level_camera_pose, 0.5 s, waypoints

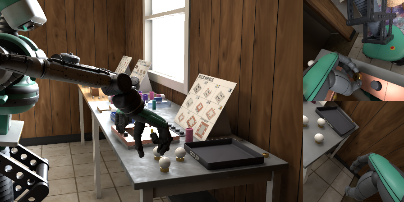R -2 309 876, 0 100 0, 89 0 45, 43, tips 15 18 124, 24 76 126, 6 76 125, -10 40 66, -21 39 60. L -133 409 1453, 1 100 -1, 37 1 93, 15, tips 20 -31 124, 24 -63 125, 5 -59 125, -10 -43 56, -22 -41 51. Base. Camera 1222, 0 19 98, 100 1 0
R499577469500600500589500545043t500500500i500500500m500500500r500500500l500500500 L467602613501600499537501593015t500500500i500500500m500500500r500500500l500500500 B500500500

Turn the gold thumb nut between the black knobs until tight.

Rm500499500r500499499l499501499 L466602613501600500575500566001t494481494i498511497m501507497
